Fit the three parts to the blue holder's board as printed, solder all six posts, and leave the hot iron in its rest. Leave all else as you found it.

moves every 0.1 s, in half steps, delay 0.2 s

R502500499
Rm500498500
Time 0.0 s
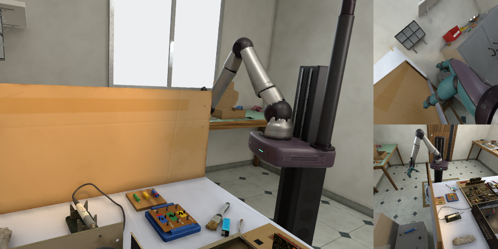C511 R489544549465516408406490534096t515488623i521606624m504606625r487607622l472604602e565466560

Ri498500500m500481499r500489501l500498501
R503502500i496500500m500456485r500458494l502476507
Ri495500500m502446462r502437467l506446496
Rm502461457r503451448l507440468
Ri498500500m502484470l505463455
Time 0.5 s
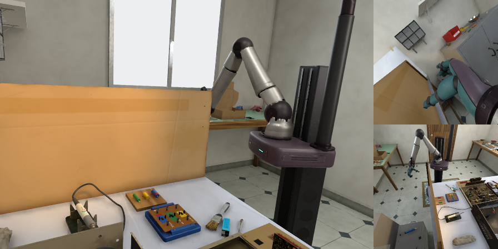C511 R489544549465516408406490534085t515488623i518605624m504570616r487575619l473588608e565466560

Rl501490466
Rm500499494
Rm500500496r500500498l500502495
R502498499r500501496l501501497
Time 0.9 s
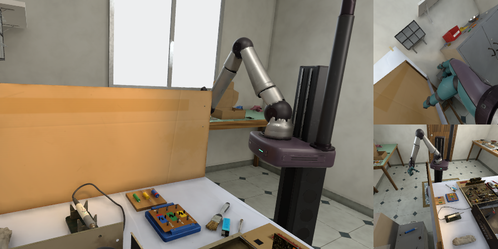C511 R489544549465516408406490534072t515488623i515605624m506544578r490539571l479538564e565467560

R502490499r500501496e502488499
R502480499r500500498l500500499e502476499
R502468499r500500499e502464499
R503458500e503454498
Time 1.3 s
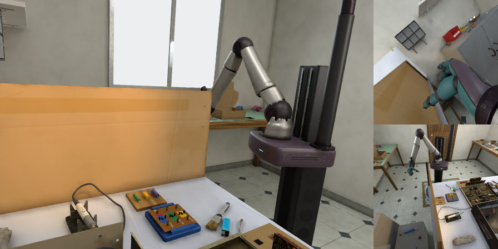C511 R488543549465516408406490534072t515488623i515606624m506544575r490540567l479539560e565466560

R503446500e505446493
R504442499e507442492
R503444498e505444493
R502448499e503446498
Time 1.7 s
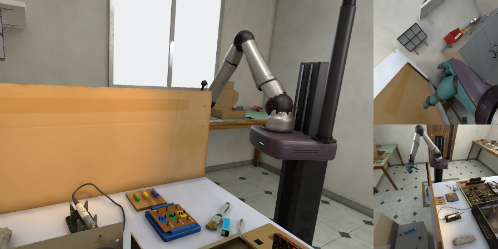C511 R489533549465516408406490534072t515488623i515606624m506544575r490540566l479539560e566456559

R502450499e502448499
R502450499e502448499
R502450499e502448499
R502448499e503446498
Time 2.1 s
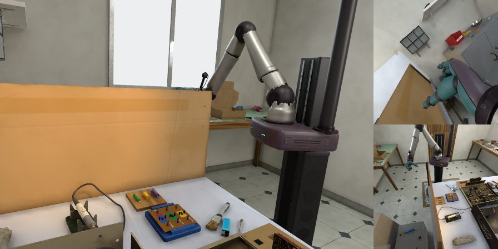C511 R489525549465516408406490534072t515488623i515606624m506544575r490540566l479539560e566449559

R503452500e502448499
R503452500e502448499
R503454500e500450500
R502452499e502448499
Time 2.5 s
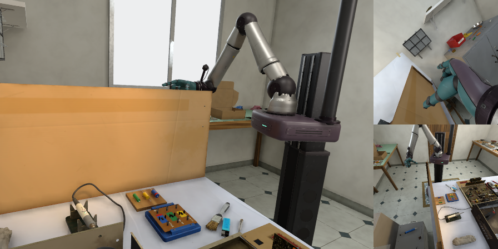C511 R489515549465516408406490534072t515488623i515606624m506544575r490540566l479539560e566440559

R502452499e502448499
R502452499e502448499
R503450500e500448497
R503450500e502448496
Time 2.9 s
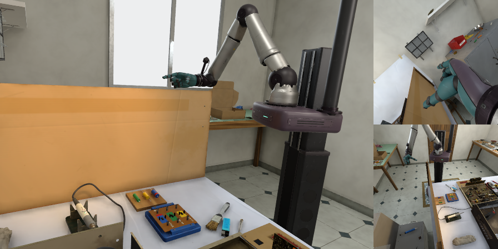C511 R488506549465516408406490534072t515488623i515606624m506544575r490540566l479539560e566431559

R503454500e502450499
R503454498e502450499
R503452498e502450499
R502454499e500450500
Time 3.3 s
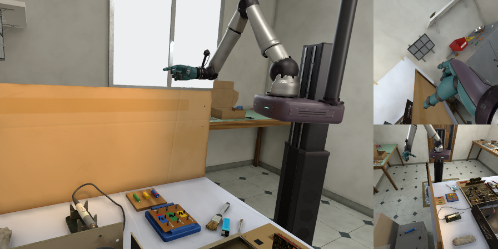C511 R488497549465516408406490534072t515488623i515606624m506544575r490540566l479539560e566422559

R503462500e495454504
R503474500e494466505
R503486500e497478502
hold
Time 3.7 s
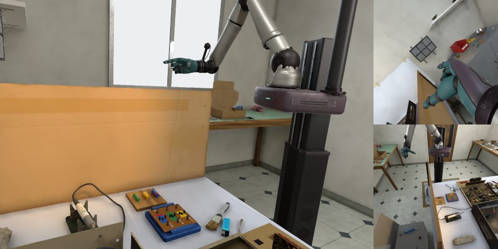C511 R489489549465516408406490534072t515488623i515606624m506544575r490540566l479539560e565413559

hold
hold
B501502500
B505510500
R502500496 B511524500
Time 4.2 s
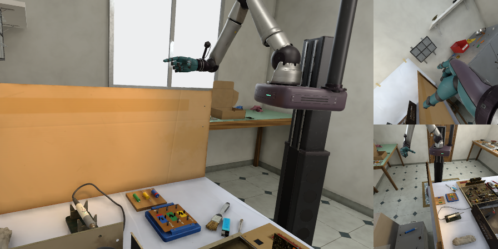C511 R488488549465516408406490534072t515488623i515606624m506544575r490540566l479539560e565411560

B517538500
B521547500
B523550500
B522548500
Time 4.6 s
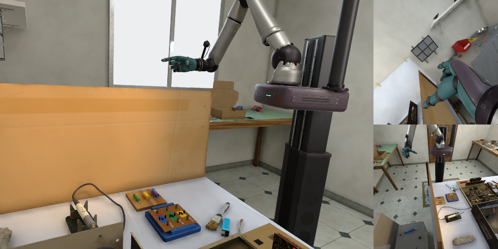C511 R486488540465516408406490534072t515488623i515606624m506544575r490540566l479539560e562410550

B518541500
B513529500
B507515501
hold
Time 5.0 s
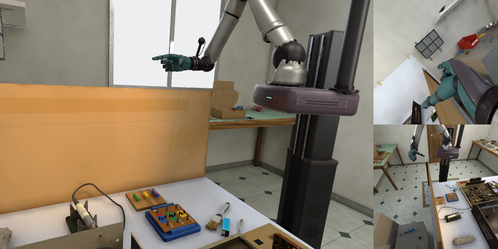C511 R479488517465516408406490534072t515488623i515606624m506544575r490540566l479539560e555411528

hold
hold
hold
hold
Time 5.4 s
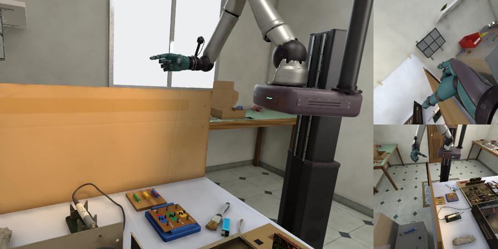C511 R478488514465516408406490533072t515488623i515606624m506544575r490540566l479539560e554411524

hold
hold
hold
R509492483516496498500t500506502i500494502
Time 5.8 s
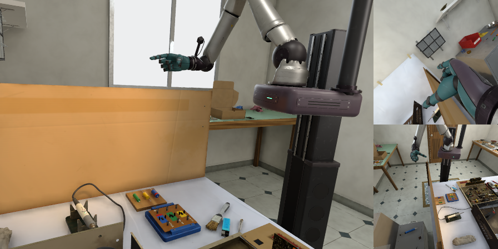C511 R478488514465516408406490533072t515488623i515606624m506544575r490540566l479539560e554411524

R515482465532492495500t500512502i500489502
R522474444548488493500t500511501i500488501
R528474432558486492500t500511500i500489500
R530480428564486490500t500509499i500490499
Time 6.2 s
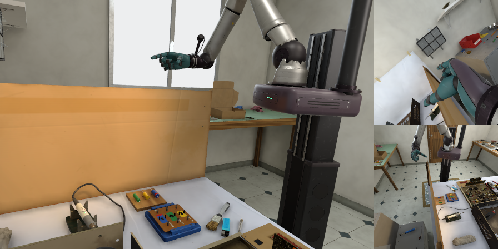C511 R479487510469527409405488529058t515497625i515596626m506544575r490540566l479539560e558404516

R530490425567486491500t500510500i500489500
R530506425568484489500t500511500i500488500
R529522424567484488500t500511500i500488500
R529540424565484489500t500510500i500488500
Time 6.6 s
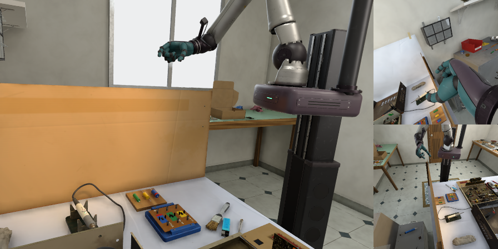C511 R483485499477558422403486517042t515507624i515584625m506544575r490540566l479539560e568396502

R529556424565484489500t500509500i500488500
R529574424567484491500t500509500i500495500
R527586425565486492500t500503500
R525592432559488491500t500510498i501487497m500500498r500500499l500500499
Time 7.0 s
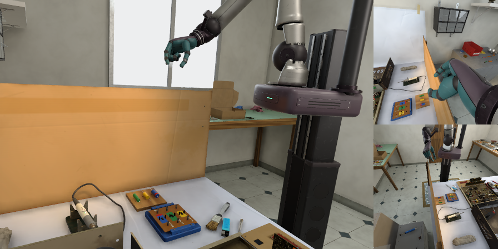C511 R489492486490586450401489502021t515520625i515569626m506544574r490540566l479539560e580392490

R521594440553488493500t500504500i500497500m500499500r499500500l501500500
R522588454544490491500t501511497i501490497m500500499r500500499l500500499e444510529
R519572467532492492500t502523492i503481492m500500497r500500497l500500497e440514547
R511554476523496497500t500498501i499505501m500500501r500500501l500500501e446516545
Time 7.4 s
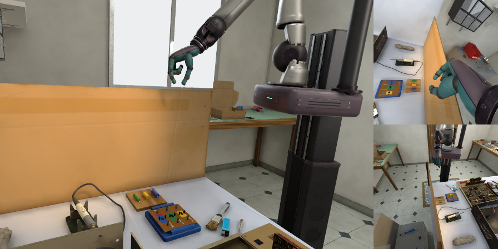C511 R493508474498599485401496490008t515529624i516560624m506544573r490540566l479539559e579392487

R507544477518496501500t499491503m500500502r500500501l500500501
R509546475517496499500
R513558472523494497500
R514584463530492496500
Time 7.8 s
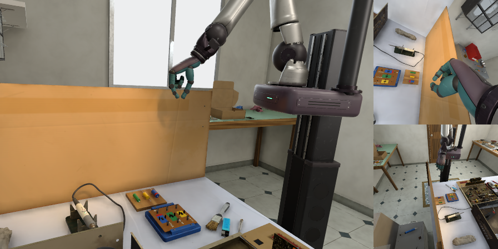C511 R496519469502600503401502487004t516533623i516560624m506543574r490540566l478539559e568395495

R518608455538490493500
R518622452541490493500
R520624454541492493500
R520624454540492496500
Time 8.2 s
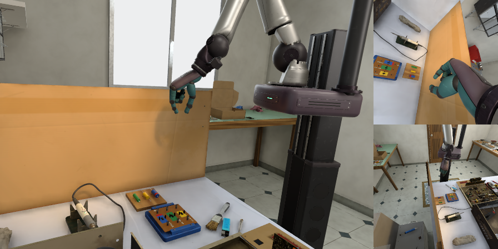C511 R498533463504598520402508483010t515529624i515564625m506544575r490540566l478539559e549403494

R521624455537490496500
R521624455537490496500
R519618459535492495500
R517606466530492496500
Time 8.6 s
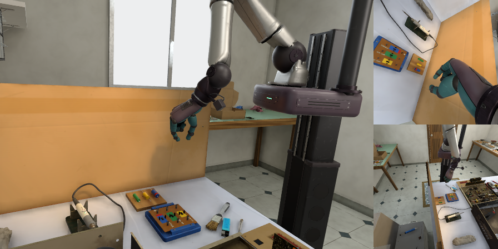C511 R501555455506589544403517480010t515529624i515564625m506544575r490540566l478539559e524423478

R513580477523494497500
R507544489
hold
hold
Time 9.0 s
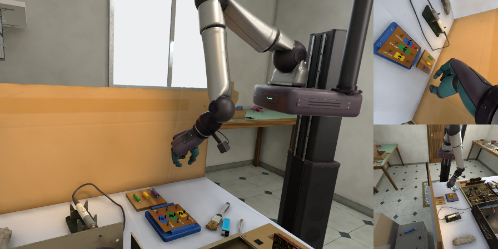C511 R504575449506578562405524480010t515529624i515564625m506544575r490540566l478539559e514446458

R501500502
hold
hold
hold
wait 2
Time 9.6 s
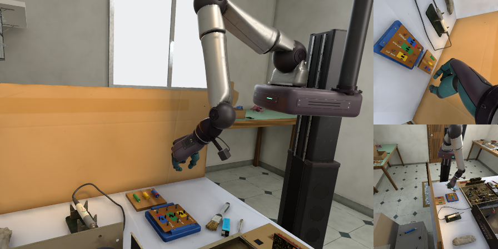C511 R504576449506578563405524479010t515529624i515564625m506544575r490540566l478539559e514447458

R502502503
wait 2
R480514513498494504500
R457530524496488511500e486524514
R432546533492482516500
R420554538491478520500
R411558542490474523500
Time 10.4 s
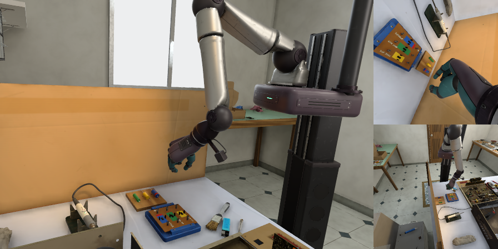C511 R499579451500578562405520475010t515529624i515564625m506544575r490540566l478539559e513448459

R410560544490472523500
R411564542490474523500e474570541
R417568540491476520500e475578548
R436570533492480516500e480580539
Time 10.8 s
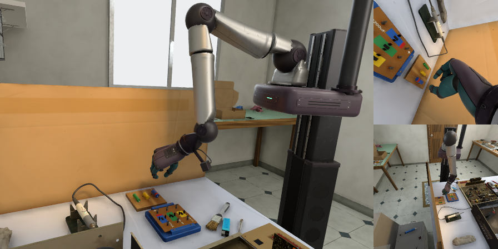C511 R482589458480580556409506460010t515529624i515564625m506544575r490540566l478539559e509458463

R456568522494486512500
R479548512
hold
hold
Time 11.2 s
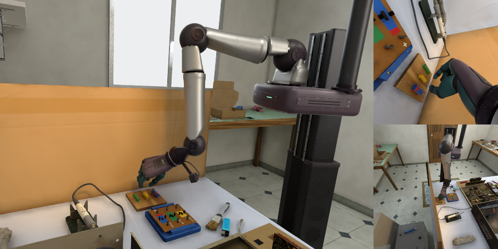C511 R470601463467580550414496450010t515529624i515564625m506544575r490540566l478539559e505472470

hold
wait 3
R501512502
R501524502
R501528502
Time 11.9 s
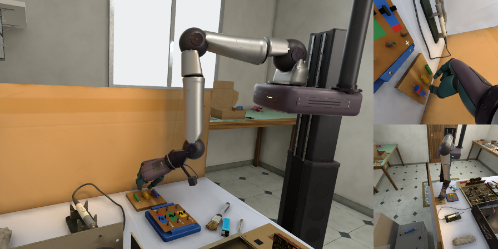C511 R470603464466580550414495449010t515529624i515564625m506544575r490540566l478539559e505475470

R501526502498498501500
R501522502
R502520503
hold
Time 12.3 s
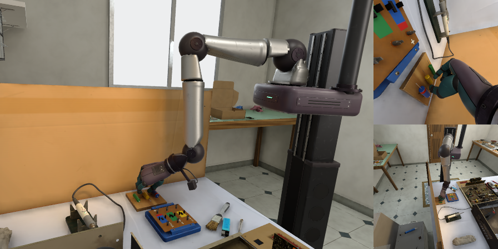C511 R469607464466580550414495449010t515529624i515564625m506544575r490540566l478539559e505479470

hold
hold
Rt502504500i500496500
R501504502
Ri500495500
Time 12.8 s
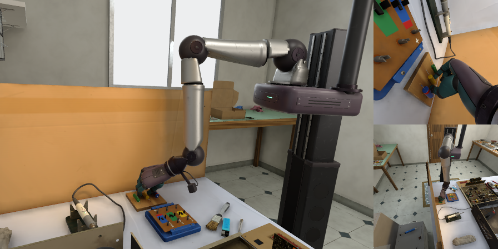C511 R470609464466580549414495449009t513530624i515564625m506544575r490540566l478539559e505481470

Rt503504500i501495500
Rt503504500i501495500
Rt502504500i501494500
Rt502500500i501493499
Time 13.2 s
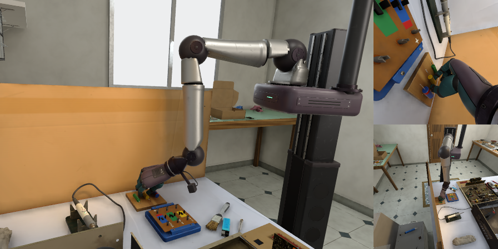C511 R469609464465580549414494449004t513533624i515560626m506544574r490540566l478539559e505481470

Rt502504499i501494498m500500499
Rt503509497i502490496m500500497r500501498l501500498
Rt503511497r500500497
Rm500500497r500500497l501501497
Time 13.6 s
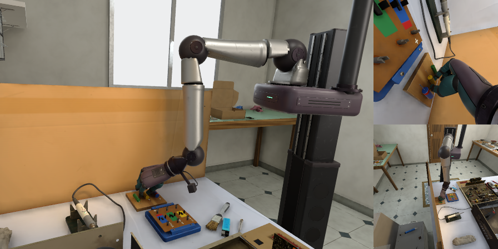C511 R469609463465580549414494449004t513532625i516558626m506544574r490540566l478539559e505481470

Ri501490497m500500497r500500497
Rm500500497r500500497l501500498
Rm500500497r500500497l500500498
hold
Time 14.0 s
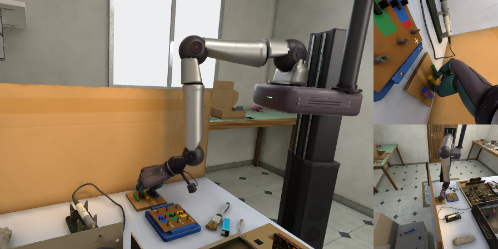C511 R469609464465580549414494449002t513534624i516558626m506544570r490540562l479540556e505481470

Rm500500497r500501497l500500498
R504502502
R504484502m500500497r500501498l500501498
R507462499
R520440484t501508498i501492497m500501497r499501499
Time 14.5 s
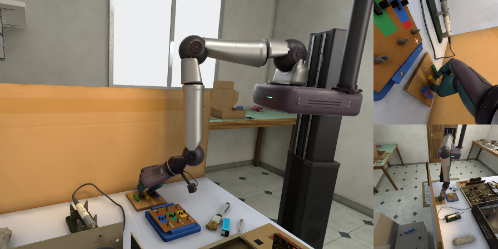C511 R469609464465580549414494449002t513534624i516558626m506544566r490541558l479540553e505481470

R541432468502502499500t501505499i501495498m500500499
R563446447503500498500m500500502r500501501l500500501e511448466
R577466436t501506499m500499503r500500502l500500502e514470453
R586486429502500496500t501508498i501494498e515490448
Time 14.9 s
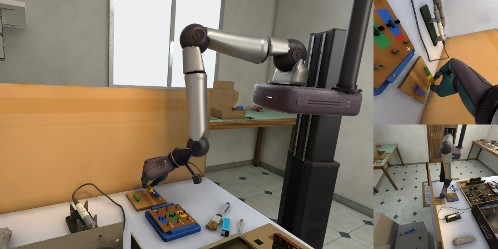C511 R474598460466580550414495449003t514533624i516558626m506545564r490542557l478541552e505472468

R590494426502500496500t500507498i501495499e516504444
R590502426502500496500t500506498m500500501
R586508429502500496500r500500501l501499501
R574516442t500505499m500500501
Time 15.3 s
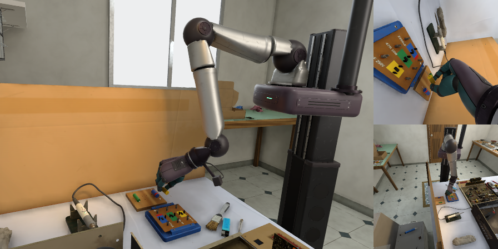C511 R489595446468580550414498449002t514534624i516559626m506544566r490542559l478541554e508469459

R556522455502500499500
R534520475502500499500
R515512490
hold
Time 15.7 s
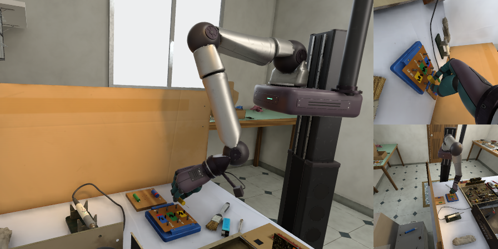C511 R501598436469580551414499449003t513533625i516558626m506544567r490542560l479540555e511474449

hold
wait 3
R500510500500506500500
R498520501499510498500
R500526500
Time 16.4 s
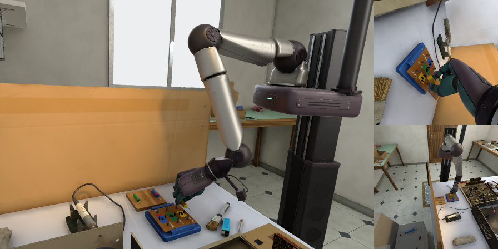C511 R502599435469580552414500449003t513533625i516558626m506544567r490542560l479540555e512476447

R500526500498506501500
R501522502
R501518502t501504499i500496499
R501512502500500500500t500501500i500499500
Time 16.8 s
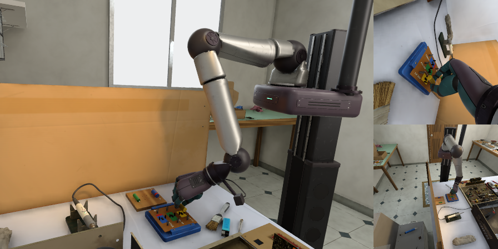C511 R502602435472580553412500453003t513533625i516558626m506544567r490542560l479540555e512480447

Rt500499500i500501500
Rt500497500i500503500
Rt500495500i500505500
Rt501495500i499506500m500500502r500500502l500500502
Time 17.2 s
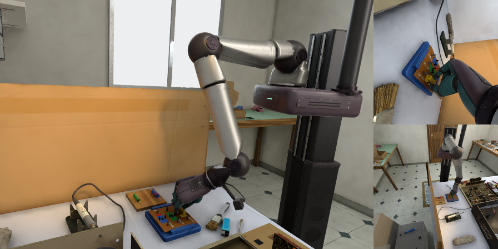C511 R502605435472580553411500453004t513533625i516559626m506544567r490542560l479540555e512482446

Rt501498500i499504500m500500505r500499504l500499503
Ri499501499m500500505r500499505l500499504
Rm500499503r500499503
Rt501501500m500500502r500500502
